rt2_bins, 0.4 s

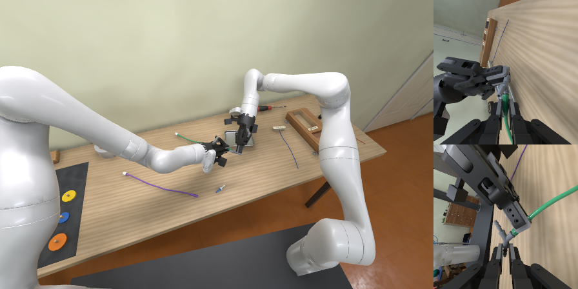R 478 -210 103, -69 38 -61, 70 13 -70, 10. L 488 -145 103, 40 -78 -49, -38 35 -86, 10. Camera 20 -15 702, 64 -13 -76, -20 -98 0

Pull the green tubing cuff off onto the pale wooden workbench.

0 127 128 131 101 99 130 255 130 128 131 155 158 130 255
